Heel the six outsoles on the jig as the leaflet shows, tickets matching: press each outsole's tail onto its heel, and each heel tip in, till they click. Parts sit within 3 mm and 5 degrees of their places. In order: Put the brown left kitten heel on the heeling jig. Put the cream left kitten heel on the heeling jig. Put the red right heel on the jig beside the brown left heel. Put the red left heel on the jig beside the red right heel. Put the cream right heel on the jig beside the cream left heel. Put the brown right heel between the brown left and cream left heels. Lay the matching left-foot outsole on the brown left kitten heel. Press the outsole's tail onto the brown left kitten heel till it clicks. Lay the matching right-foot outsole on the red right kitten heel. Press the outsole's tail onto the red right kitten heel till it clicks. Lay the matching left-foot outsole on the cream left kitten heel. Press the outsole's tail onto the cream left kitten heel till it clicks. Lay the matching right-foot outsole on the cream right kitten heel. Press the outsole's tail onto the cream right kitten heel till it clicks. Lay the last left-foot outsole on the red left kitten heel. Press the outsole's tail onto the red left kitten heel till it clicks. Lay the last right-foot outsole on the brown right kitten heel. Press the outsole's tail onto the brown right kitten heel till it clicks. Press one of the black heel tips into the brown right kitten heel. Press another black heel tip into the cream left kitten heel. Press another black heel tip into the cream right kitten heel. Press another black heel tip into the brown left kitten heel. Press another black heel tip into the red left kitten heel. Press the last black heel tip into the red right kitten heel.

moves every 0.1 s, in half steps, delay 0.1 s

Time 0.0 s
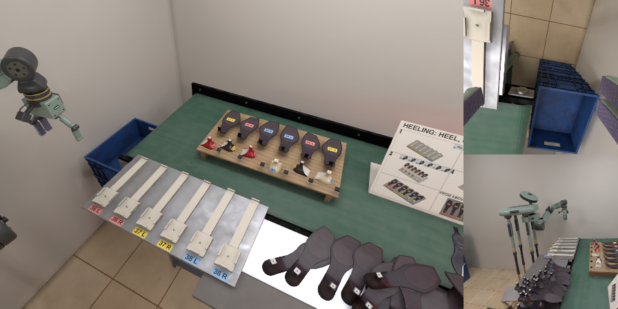C545 R364636404500600500403500526120e287603365

hold
R500494500
R500480500e500482500
R500466500e500464500
R500460500e500458500
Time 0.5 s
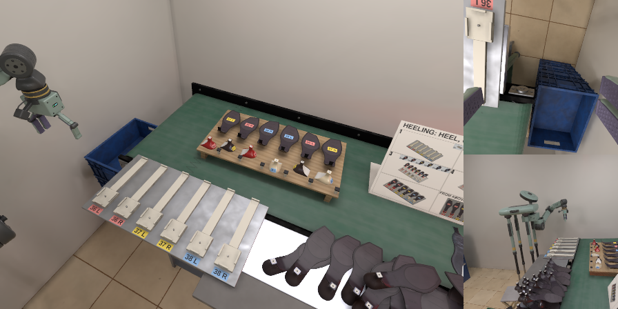C545 R364633404500600500403500526120e287601365

R500464500e498462499
R500476500e500472500
R500492500
hold
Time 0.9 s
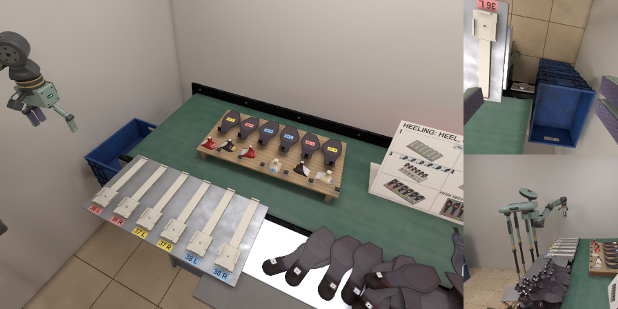C545 R364627404500600500403500526120e287593365

hold
hold
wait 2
R502500499499498498500
R505502495497496495500
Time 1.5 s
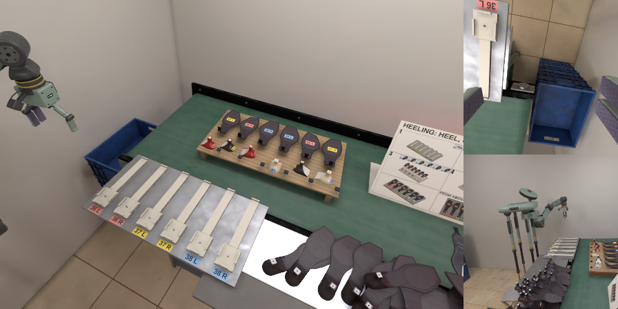C545 R364627404500600500403500526120e287593365

R511504490496496493500
R516506486495492488500e492504492
R522506481492488483500e489504487
R527506476489486480500e487508488
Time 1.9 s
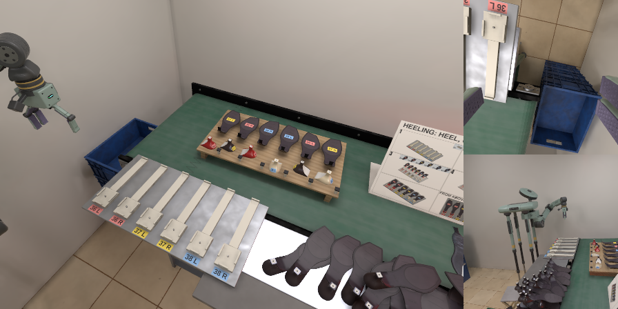C545 R366627402505600498403505523120e286594364

R532504473486484476500e487510488
R537502468480480472500e481514485
R543496464477474469500e480516482
R547488463474470466500e478518480
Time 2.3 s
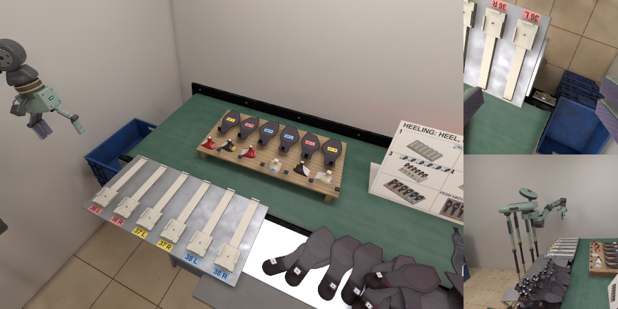C545 R373629396524596488403525507120e283596361

R549480461470468465500e477520477
R551472462464464462500e476522473
R553460464459462460500e474524473
R550448467453458459500e473526468
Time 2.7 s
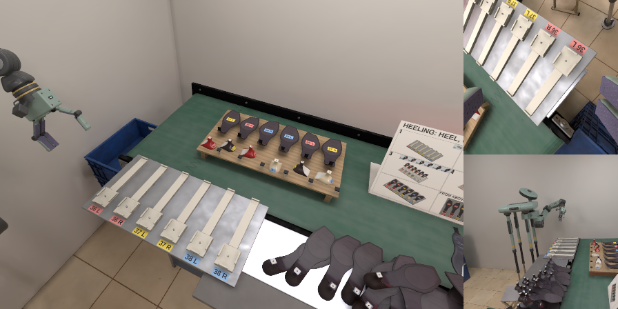C545 R382625388548585479412544481120e278600356

R548436473446454455500e472528464
R541426484439454455500e471530461
R532414496432452453500e473532460
R520408511425450454500e472536456
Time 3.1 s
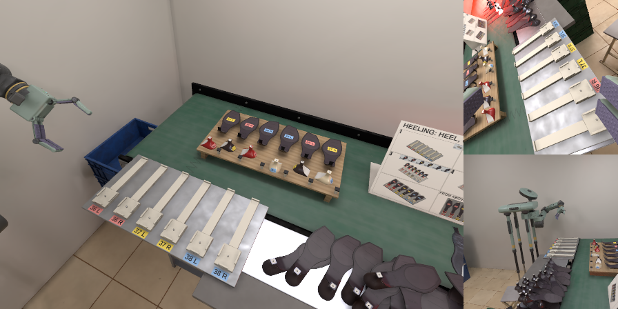C545 R394611381582551474447550431120e272604348

R506406526417452454500e475534454
R489408543412452450500e476538450
R472416559406452449500e476544448
R455428569402456448500e481540447
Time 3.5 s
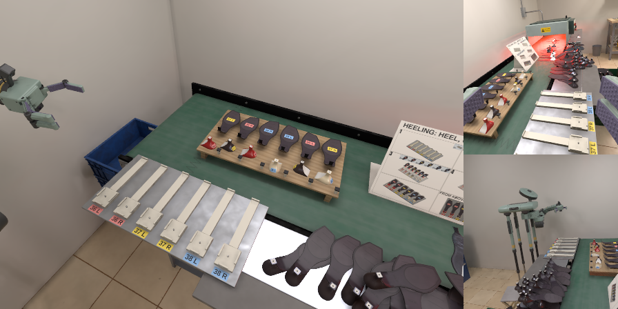C545 R396591387599507491491505401120e267611338

R441438578397460444500e483536446
R433454576399464443500e486534449
R431468569401468443500
R433482559404474446500
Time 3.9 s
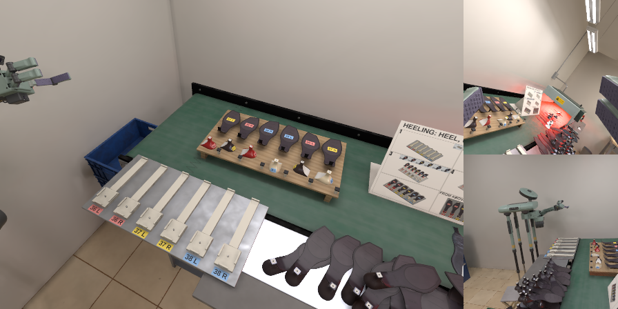C545 R384577403592475530506434425120e263617326

R440498548408478447500
R447514536408482447500
R463530523408490447500e499510479
R491540512405502444500e497514503
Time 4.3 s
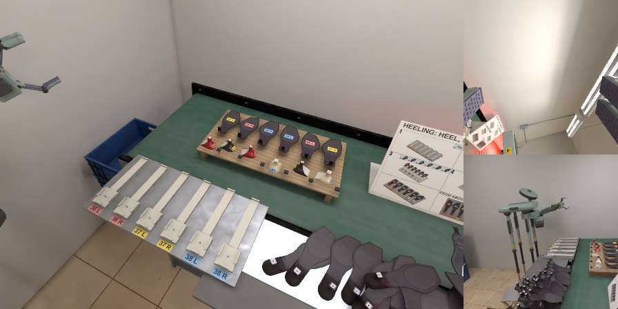C545 R371576414573476564479403487120e263620317

R520546501404512442500e499512529
R551548488400522439500e502502546
R581550475395528442500e504492565
R606560466393532458500e513484594
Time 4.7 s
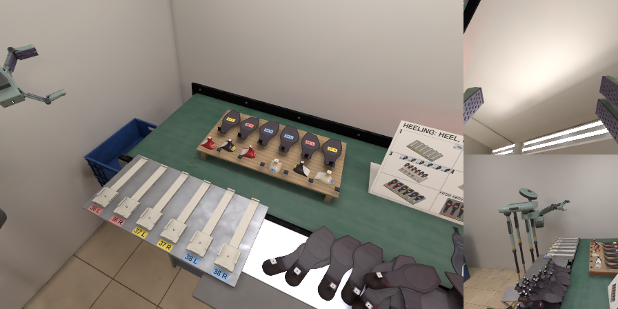C545 R375586414573495568444438555120e262622322

R618572460408530482500e525474612
R618580452424526505500e539466622
R605578447441522520500e547462613
R595576436450522526500e556462610
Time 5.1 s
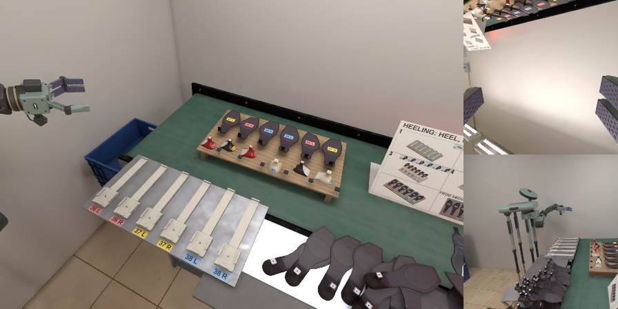C545 R396599407585520548451497587120e267616344

R583572428455520530500e565462601
R570566421458516533500e570464595
R557560416462514536500e574466587
R545556413466514537500e579466578
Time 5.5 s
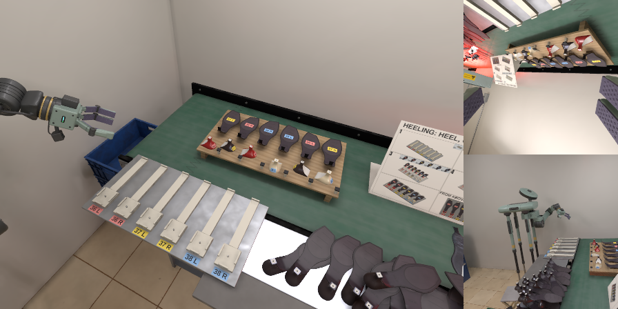C545 R418617390582554518463526589120e281608367

R535552412472514538500e581466569
R525546411475514539500e585468561
R514540415480512538500e585470553
R504534420484510537500e584472544
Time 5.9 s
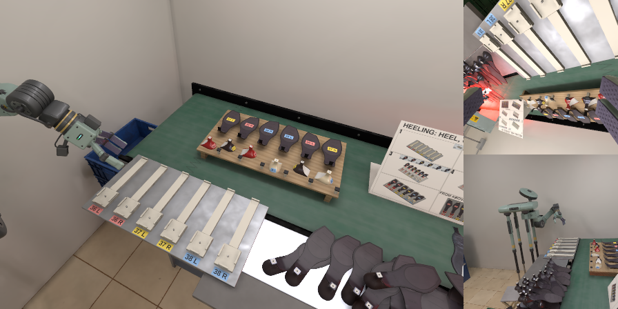C545 R426629370563577496463535586120e299601382

R497528423488510538500e585472539
R494522428492508537500e585472530
R488518435495508534500e581476523
R485514440498508532500e575480520
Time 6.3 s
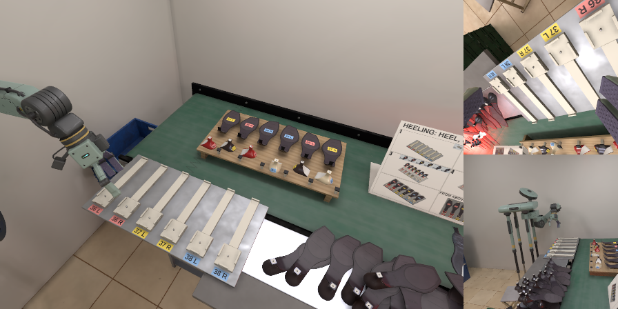C545 R426635355541590485459533585120e317594391

R481510447500506531500e571480512
R480506451503506530500e568478507
R480504458504506526500e563482506
R480502464504506524500e557486504
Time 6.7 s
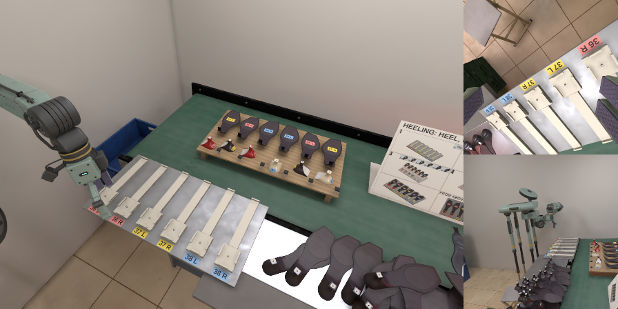C545 R421638341515598484457521588120e333590393

R479500468505506522500e554486500
R481498470505506520500e546486498
R484496475506504516500e542488496
R484496481507504514500e536490497
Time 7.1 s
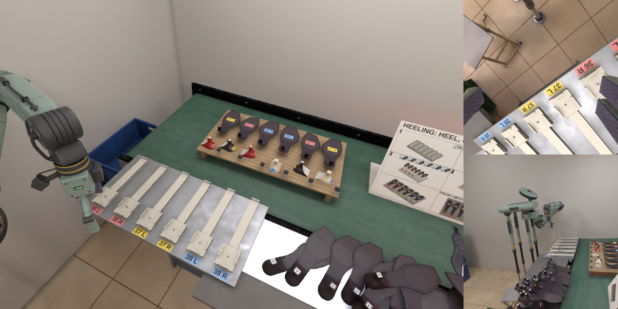C545 R417638333498599487458511590120e345586393

R486496484505504512500e530492495
R489498487503502511500e526494496
R492498490504502509500e522494495
R494498492e515496498
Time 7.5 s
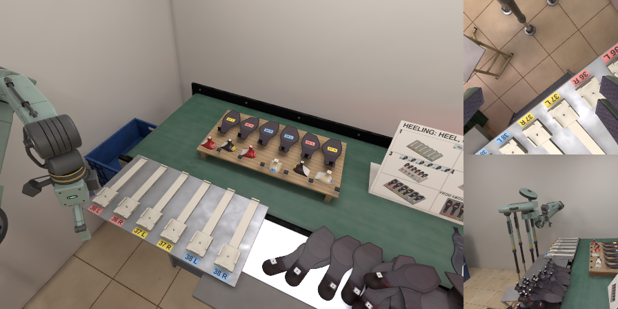C545 R414637330489599492459503591120e352584392

R495498495501502502500
hold
hold
R500500500
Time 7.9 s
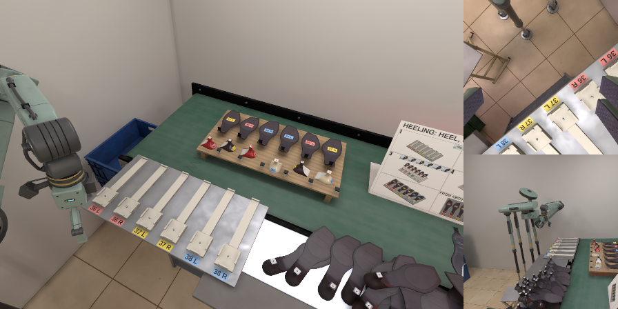C545 R413637329485599493460500592120e354584392

B506500500
B517499499
B530499498
B541498497
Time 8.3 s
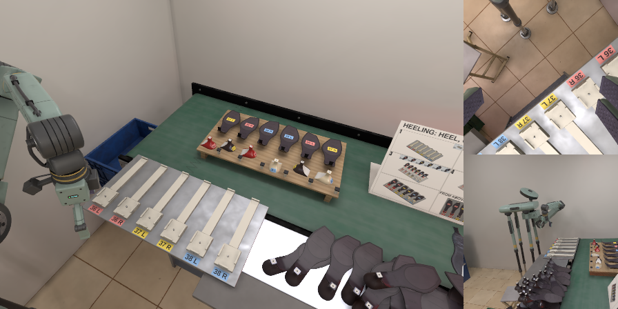C545 R414636333486599494460500592120e355584395

B551498496
B557498496
B561497496
B563497496
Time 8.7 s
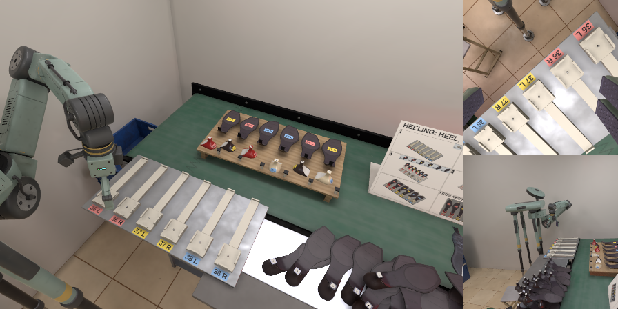C545 R422636354485599494461500592120e362584415

B561497495
B557498496
B550498497
B539498497
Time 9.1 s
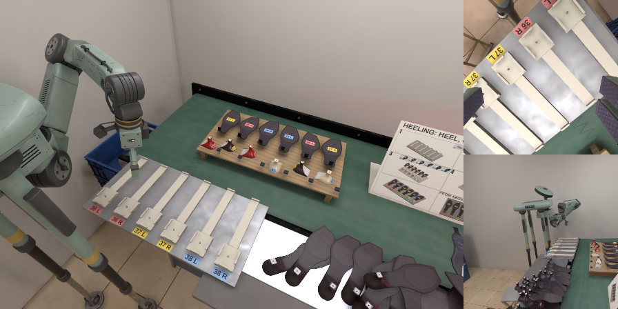C545 R431637378485599493463501593120e373584440

B528499498
B516500499
R499498498502500501500
hold
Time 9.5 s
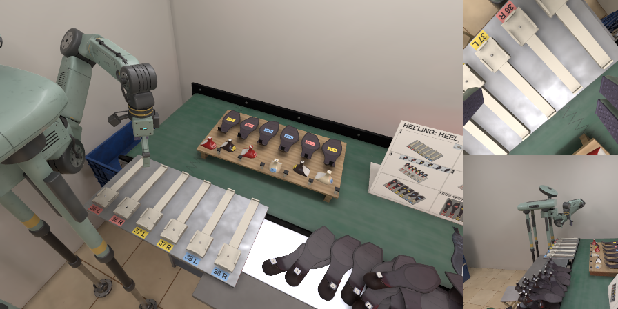C545 R435637388485599494463501593120e378584453

hold
hold
hold
hold
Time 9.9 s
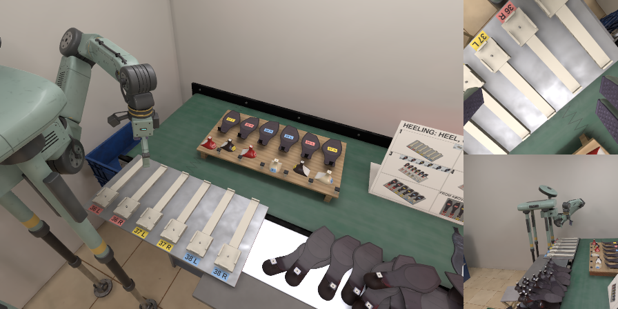C545 R434636388485599494463500593120e378583453

hold
R517490523501502498500e516530519
R535478546501504496500e535560534
R549470564502504494500e536560530
R557466577504506493500
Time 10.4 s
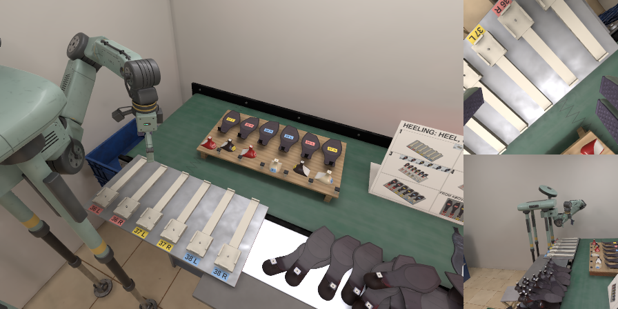C545 R438634393486599495464500593120e382590457

R560464580504508493500
R561462582504506493500e507496498
R563462584504506493500e506486493
R561462582504506493500e514492493
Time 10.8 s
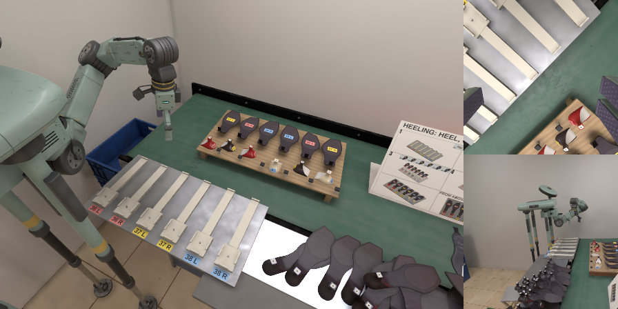C545 R451626410491600496469501595120e385595459

R563462584504508493500e522496493
R563462584504508491500
R563462583504506491500
R559462582504506491500
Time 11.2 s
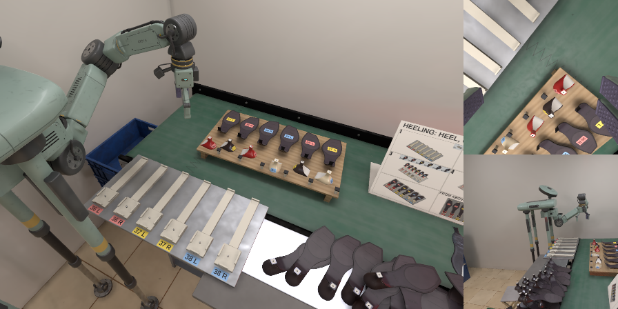C545 R465618428496600498474501597120e390594457

R549470566504506493500e526490488
R537478549503504495500e520486487
R520486526
hold
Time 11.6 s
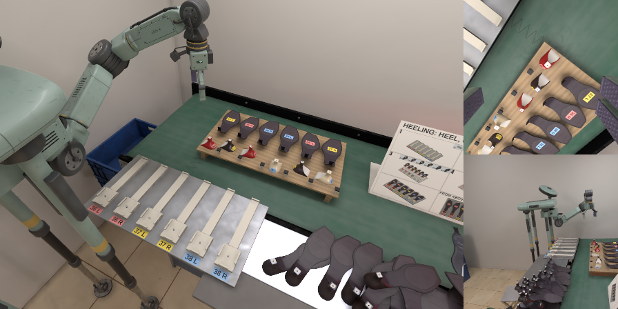C545 R476611442500600499478501598120e397592455

hold
hold
R508512500501482498500
R514526502500462500500
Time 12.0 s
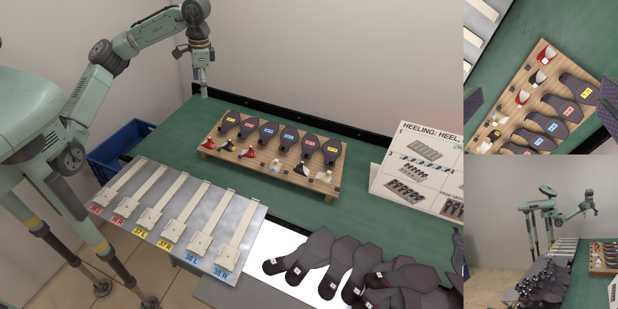C545 R477611444501600500478500598120e397592455

R520538501500450500500
R525544500500440500460e504500499
R526548503500434500460e507498498
R526546503500434500460e509502498
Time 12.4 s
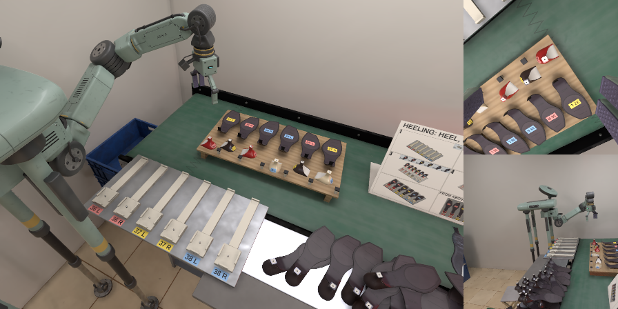C545 R481618444501600501445500583119e398593455

R527546501500436500460e511504499
R527546501500434500460e513504497
R526546503501434498460e513506499
R526546503501436498460e513508499
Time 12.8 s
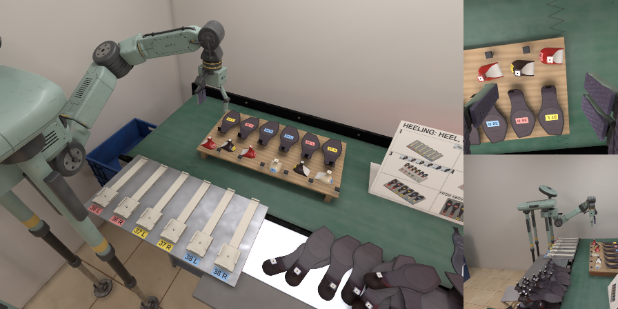C545 R487629444499600501411499546090e401593454

R527546501500436500460e513508497
R527548501500434500460
R526546503501436498500e521530506
R524546502501434498500e521534507
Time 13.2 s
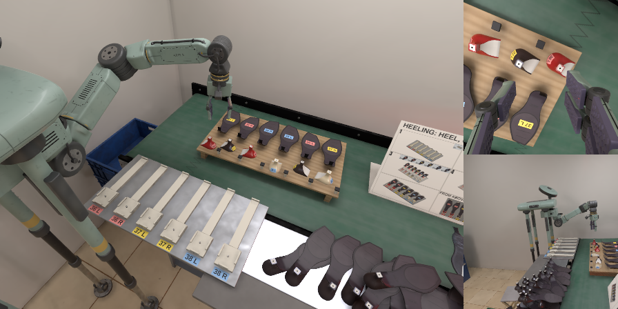C545 R493639444499600501400499497053e405595453

R527548501500434500500e520522501
R527548501500434500500e519512497
R526548503501434498500e517512496
R524548502501436498500e519514497
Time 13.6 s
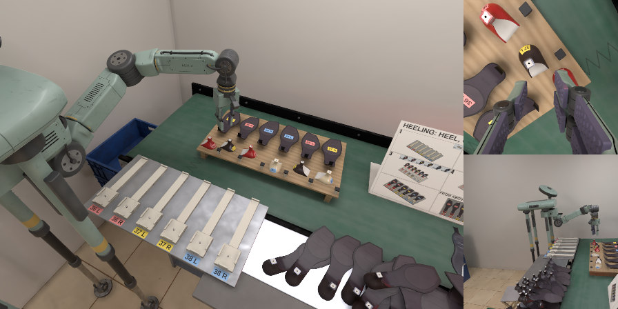C545 R498648445499600501411499455032e410601454

R520540501501448498500e515512498
R515530500501462498500e511508499
R508514500500480500500
hold
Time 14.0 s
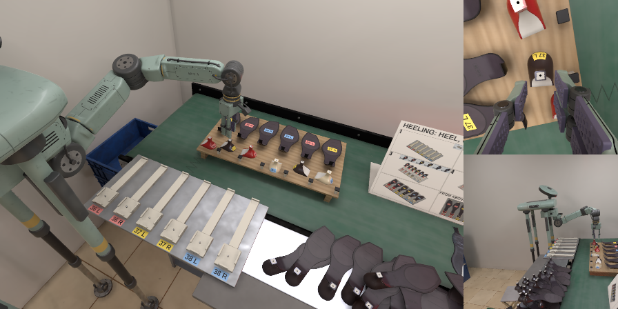C545 R503659445499600500440500420031e414603453

R500500500
hold
R500504500501500498500
R501524498499496498500
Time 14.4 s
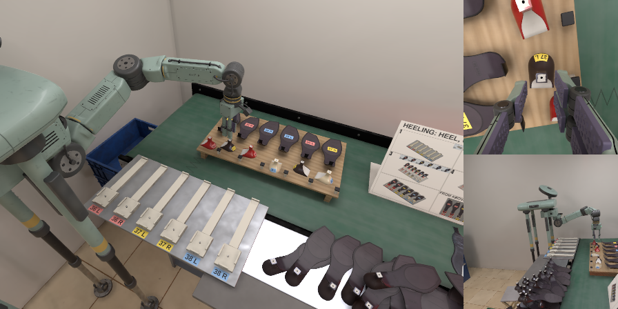C545 R503659445499600500442500418031e414603453

R499544496499492498500
R499546498
R501534498
R500524500
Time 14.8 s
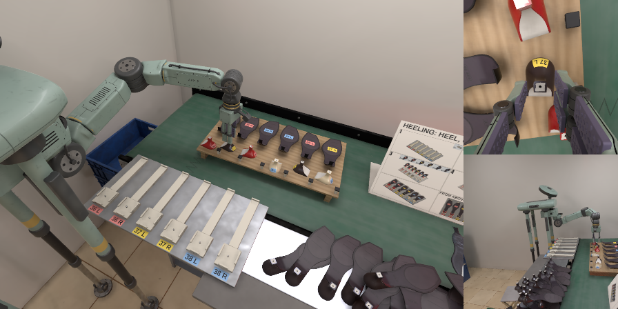C545 R503667445500600500445500416031e413607455

R500516500500500500476e500500500
R500510500
hold
hold
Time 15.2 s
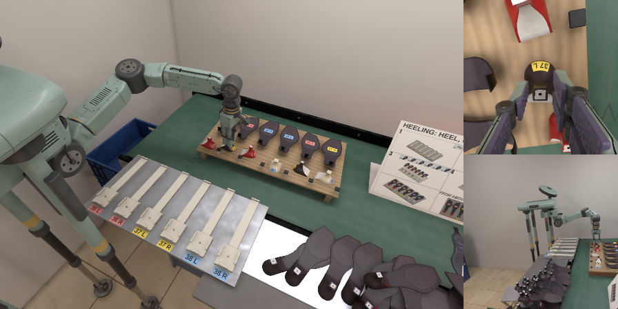C545 R503671444500600500446500416025e413608455

hold
hold
R500470500
R499440498500502500500
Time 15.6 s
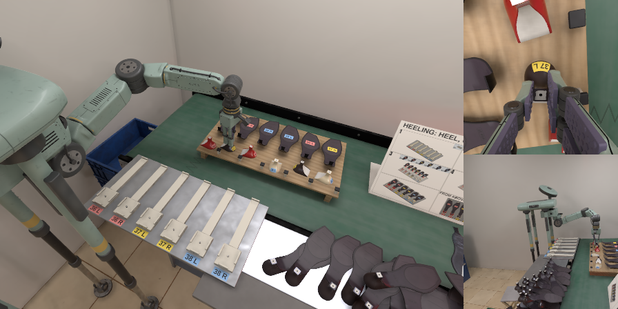C545 R503671444500600500446500416015e413608455

R491428487500506500500
R480436474500512500500e487464493
R465456454500522500500e473466499
R449474433499532502500e466476506
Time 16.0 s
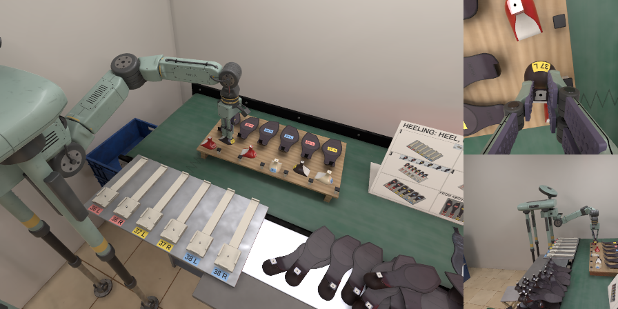C545 R501657442501600500441500419015e411602454

R443490423499534502500e466490510
R444496421499536502500e477518517
R442498423499536502500e483526518
R442500423498536501500e485510511
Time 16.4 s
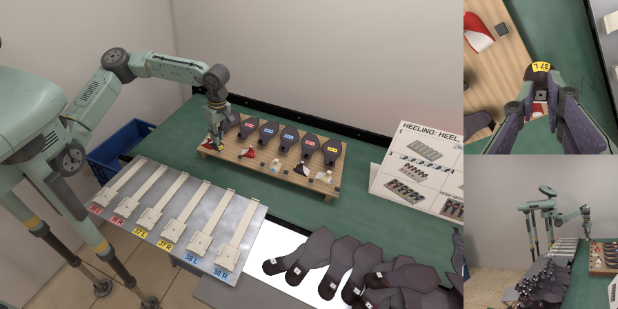C545 R489653426501600501423501436015e404600456

R442500421498536501500
R444500421499536502500
R444502421499536502500
R442502421498538501500
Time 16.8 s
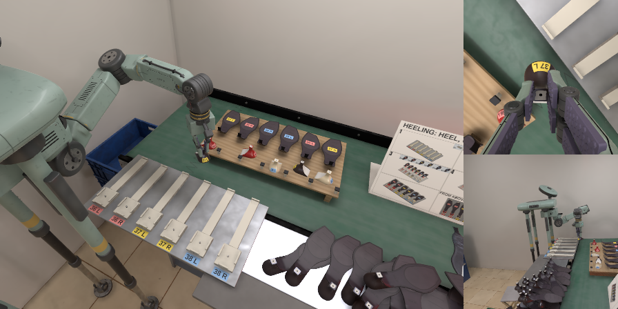C545 R477653409501600501409501460015e401601458

R443500423498536501500e505498497
R442500421499536502500e512494493
R444500421499536502500e519494490
R443500419498538501500
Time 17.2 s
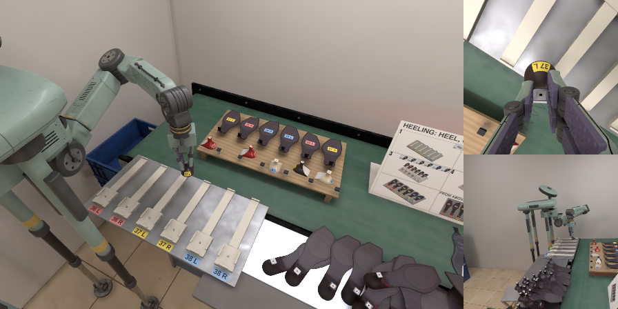C545 R464653392501600501401501486015e402600457

R443502423498536501500
R444504421499536502500
R444506421500536500500
R443512423498534501500
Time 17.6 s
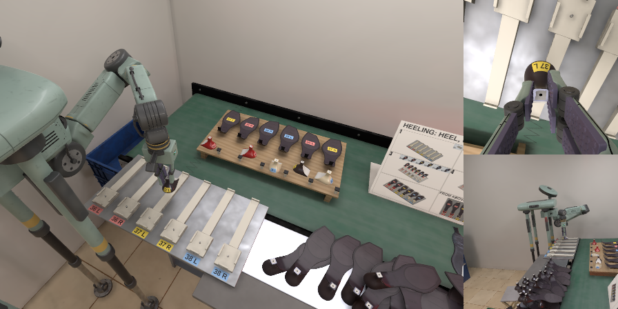C545 R451654374500600501401500515015e409599454

R445526426498534501500
R454538432498530501500
R472548458499518502500
R490550483500508500500
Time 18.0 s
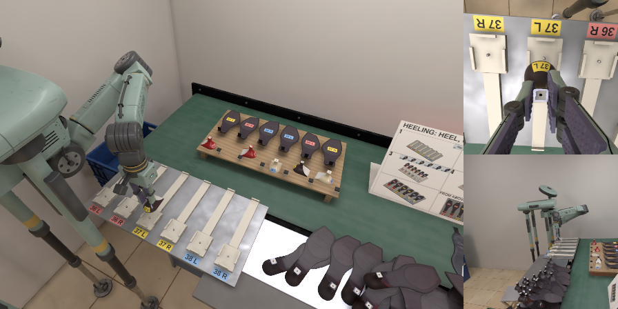C545 R439659358500600500408500539015e420598447

R497532497
R500510500498500499500
hold
hold
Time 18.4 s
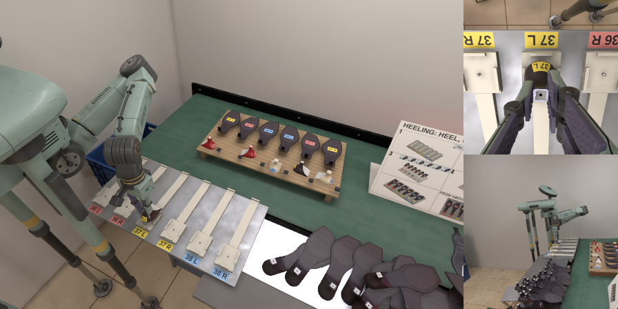C545 R438666356500600500410500543015e423600445

R498508499
R498514499
R498514499
R499512502
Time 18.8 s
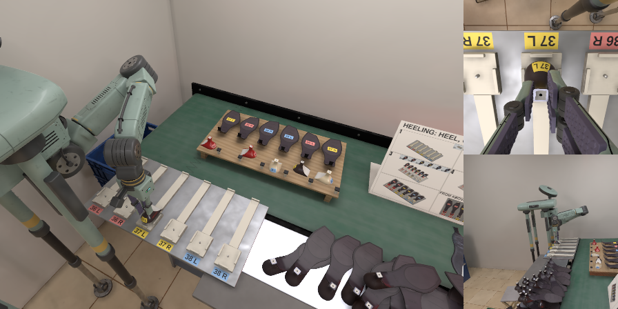C545 R437667356500600500410500543015e424600445

R500514500
R500512500
R500510500
R500508500
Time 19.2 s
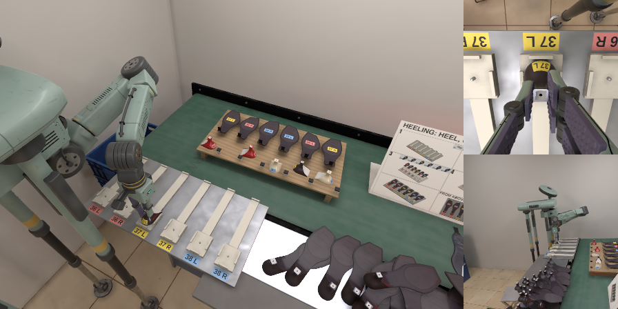C545 R437671356500600500409500542015e424601445

R499510502
hold
hold
R500500500
hold
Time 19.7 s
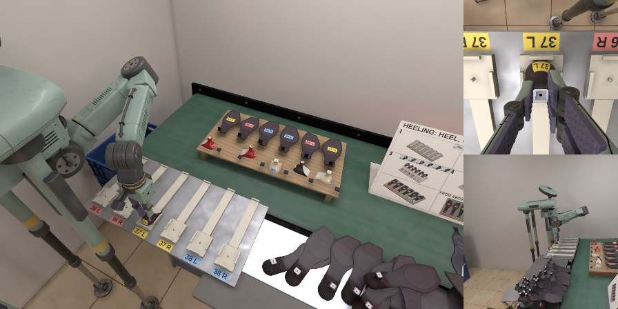C545 R437671356500600500409500543015e424601445

hold
hold
R500500500500500500514
hold
hold
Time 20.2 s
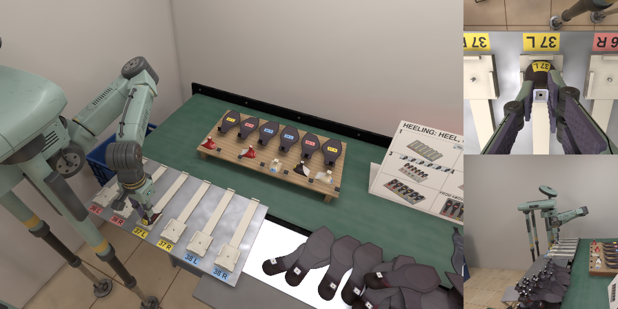C545 R437671356500600500409500542017e424601445

hold
R500492500
R500470500500500500503
R500452500
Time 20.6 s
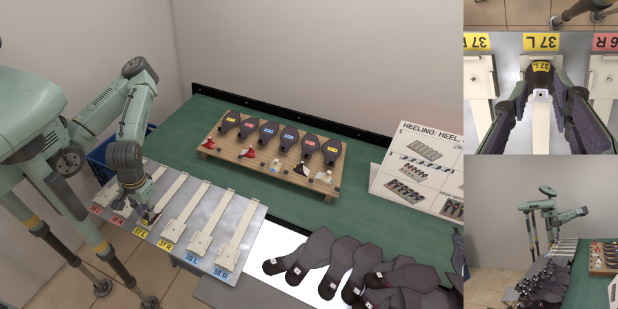C545 R437670356500600500409500543029e424601445

R500446500
R500456500
R500476500
hold
